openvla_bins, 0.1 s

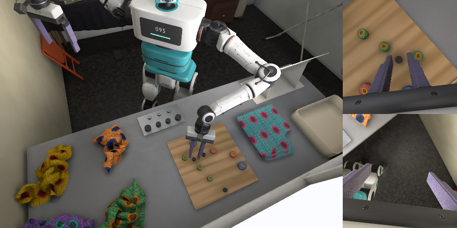R -465 -299 779, -5 52 85, -94 -31 14, 128. L 118 211 925, -11 81 57, -98 -17 5, 33. Base. Camera 954, 5 -52 -85

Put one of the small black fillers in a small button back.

128 128 128 128 128 128 255 128 129 128 128 128 128 65 128 128 128
